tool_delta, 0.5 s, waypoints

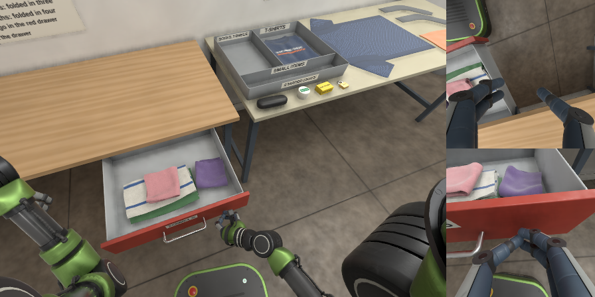R 7 832 259, -26 68 69, 93 0 35, 0, tips 0 -4 144, 12 4 146, -12 4 146. L -562 612 226, -3 100 8, -100 -3 7, 53, tips 0 36 145, 12 -34 146, -12 -34 147. Base. Head -10 55. Camera 1552, 0 82 57, 100 0 0

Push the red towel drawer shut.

R512500528500500500500t500501500i500499499m500500500 L500500500500500501501t500501500i500499500m500500500 B501500500 E500501
